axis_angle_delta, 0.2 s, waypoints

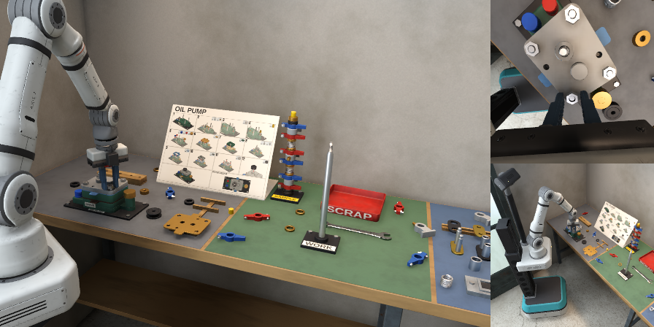R 406 258 900, 0 0 -100, 100 -3 0, 26. Base. Camera -112 -967 1459, 62 70 -35, 76 -65 3

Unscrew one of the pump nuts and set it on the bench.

position: 0.0 0.0 0.0; rotation: 0.01 0.01 -1.00 3.2
